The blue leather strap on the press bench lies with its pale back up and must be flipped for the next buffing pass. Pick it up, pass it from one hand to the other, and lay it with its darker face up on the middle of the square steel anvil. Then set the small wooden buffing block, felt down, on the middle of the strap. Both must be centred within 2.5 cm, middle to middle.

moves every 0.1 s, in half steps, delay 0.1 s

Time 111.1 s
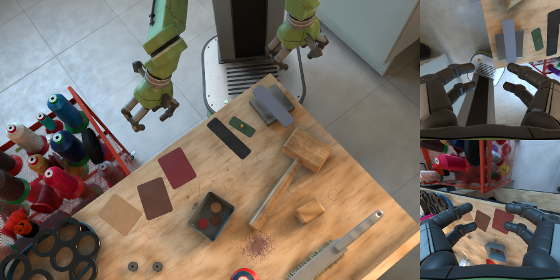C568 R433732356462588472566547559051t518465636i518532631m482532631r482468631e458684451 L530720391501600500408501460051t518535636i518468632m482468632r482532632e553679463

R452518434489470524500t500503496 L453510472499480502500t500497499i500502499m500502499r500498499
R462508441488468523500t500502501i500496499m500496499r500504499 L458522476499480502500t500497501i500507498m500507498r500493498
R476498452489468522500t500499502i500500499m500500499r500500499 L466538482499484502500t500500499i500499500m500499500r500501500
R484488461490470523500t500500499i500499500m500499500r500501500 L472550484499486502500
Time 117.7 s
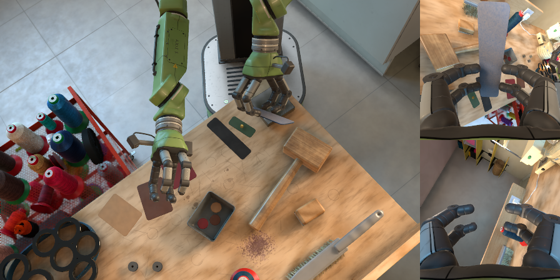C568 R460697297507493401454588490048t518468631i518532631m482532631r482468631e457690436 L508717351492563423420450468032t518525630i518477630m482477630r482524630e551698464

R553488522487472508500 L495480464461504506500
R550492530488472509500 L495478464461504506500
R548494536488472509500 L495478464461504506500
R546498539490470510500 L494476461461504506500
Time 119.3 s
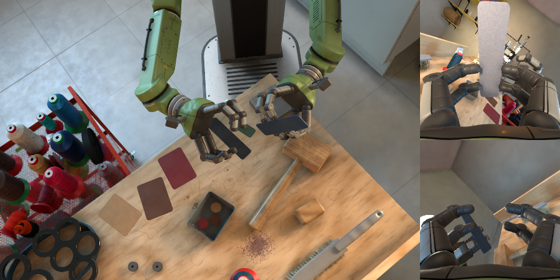C568 R495699329580485442465567434048t518468631i518532631m482532631r482468631e454689440 L515706339442487420439441553032t518525630i518477630m482477630r482524630e556701465

R527508540493470510500 L529516544496540495500
R529506542493470510500 L529516542498538493500
R532508544493470510500 L528516543498538493500r500494498
R540508547493472510500 L528516543496538492500
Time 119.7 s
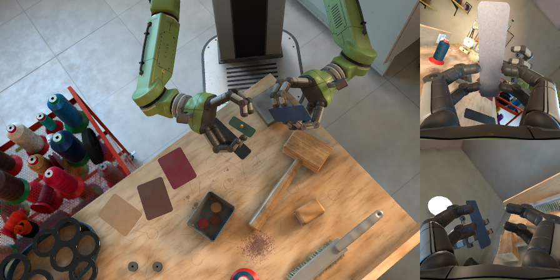C568 R501701338592489462476561424048t518468631i518532631m482532631r482468631e453689437 L521710348422490439454444569032t518525630i518477630m482477630r482524630e558701462

R547508548493472510500 L528516543496540492500
R556508549493470510500 L528516543497540490500
R562510551493470510500 L526516545499540492500
R566510555492470507500 L526518545499538492500
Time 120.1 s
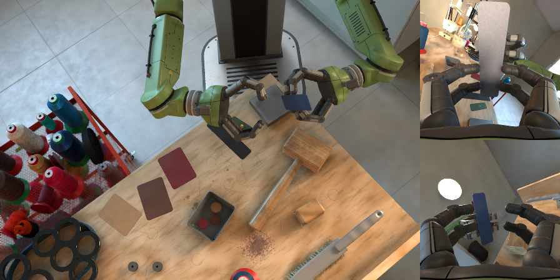C568 R512703348598494482488556418048t518468631i518532631m482532631r482468631e455688435 L526715358407494463471448580032t518525630i518477630m482477630r482524630e562700455

R567510558492470507500 L526516545496538492500
R559510552492474507500 L525514544498536493500
R546508545494480505500 L520512537498530493500
R528504529498488503500 L512508527498520496500
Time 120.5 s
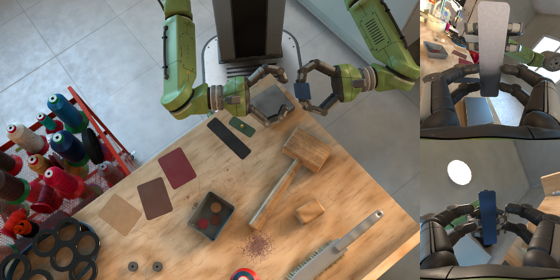C568 R525706360600499501502551414048t518468631i518532631m482532631r482468631e459688434 L532719368401499487489449585032t518525630i518477630m482477630r482524630e567697446

R512502517499494502500 L504502515498512499500
R504500508
R500500503500498500500
R499498502 L499498502
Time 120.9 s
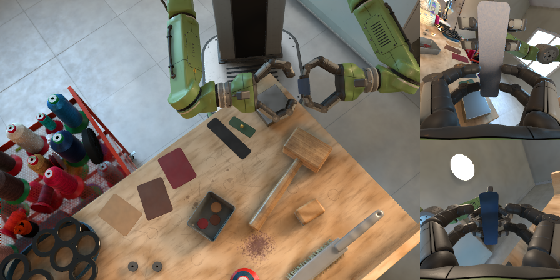C568 R528707363600500505505550414048t518468631i518532631m482532631r482468631e460688435 L533720371400500494495450586032t518525630i518477630m482477630r482524630e569696443

hold
hold
R503500502
R505502504
R515502504
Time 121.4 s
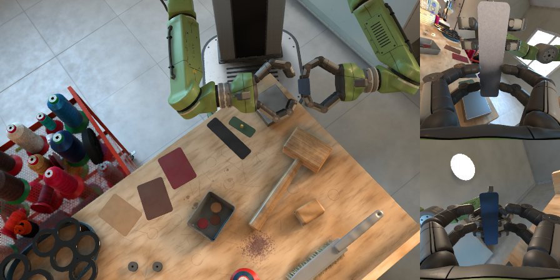C568 R529707363600500506505550414048t518468631i518532631m482532631r482468631e460688434 L533720371400500494495450586032t518525630i518477630m482477630r482524630e569696443

R524500505499502502500
R528500506
R526498505500500500500
R518498503
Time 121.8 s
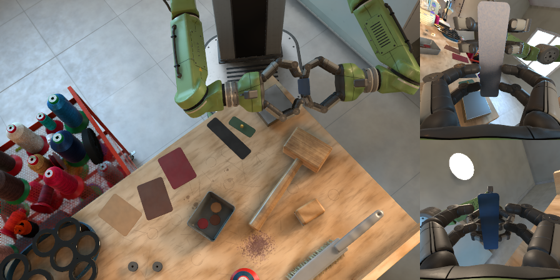C568 R533707363600500505504550414048t518468631i518532631m482532631r482468631e462689435 L533720371400500494495450586032t518525630i518477630m482477630r482524630e569696443

R509498502
hold
R500498503
Rt500502500i500497500m500497500r500503500
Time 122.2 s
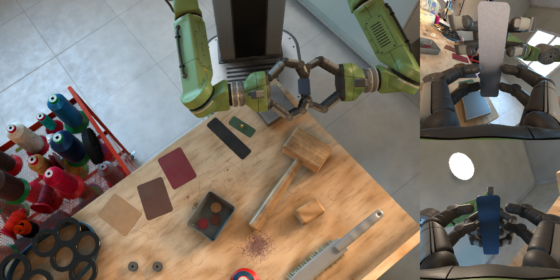C568 R536707363600500506505550414048t518468631i518532631m482532631r482468631e462689434 L533720371400500494495450586032t518525630i518477630m482477630r482524630e569696443

Rt500505500i500495500m500495500r500505500
Ri500495500m500495500r500505500
Rt500505500i500495500m500495500r500505500
Rt500505500i500495500m500495500r500505500
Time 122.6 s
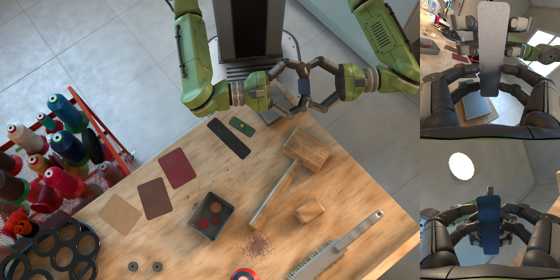C568 R536707364600500506505550414039t518472631i518527631m482527631r482473631e463689435 L533720371400500494495450586032t518525630i518477630m482477630r482524630e569696443

Ri500495500m500495500r500505500
Rt500498500i500495500m500495500r500505500
Ri500495500m500500499r500500499
Rt500500499i500498499m500498499r500503499
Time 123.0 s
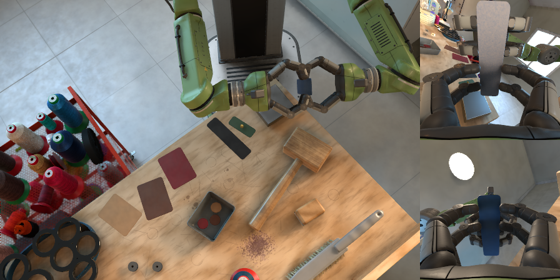C568 R536707364600500506505550414032t518474631i518523631m482523631r482476631e462689435 L533720371400500494495450586032t518525630i518477630m482477630r482524630e569696443

Rt500504498i500495497m500495497r500506497
Lt500497500i500506499m500505499r500494499
Ri500497499r500506498 Lt500496500m500504500r500497500
Ri500499500m500495498 Lt500495499i500506499r500497500
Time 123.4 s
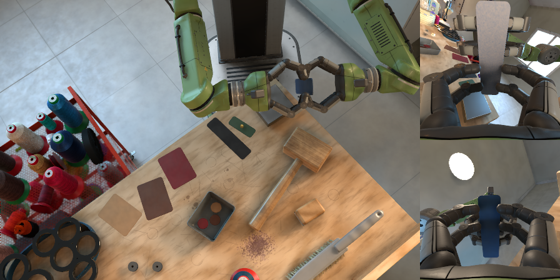C568 R536707364600500506505550414025t518477629i518518628m482523630r482476631e463689435 L533720371400500494495450586031t518525630i518477630m482481629r482518629e569696443

Li500507498
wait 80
Lt500496498
Lt500498499i500503499
Lt500501500i500499500
Lm500499500r500501500
Lt500502500i500498500m500498500r500502500
Lt500503500i500497500m500497500r500503500
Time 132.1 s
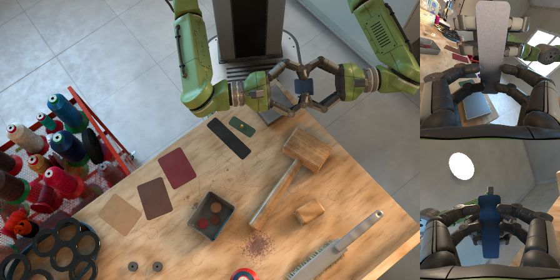C568 R536707364600500506505550414024t518478629i518518629m482523630r482476631e462689435 L533720371400500494495450586032t518525631i518477631m482484629r482516629e569696443

Lt500504500i500495500m500493501r500507501
Lt500508501i500491501m500487501r500514501
Lt500506501m500487502r500513502
Li500495500m500491502r500510502
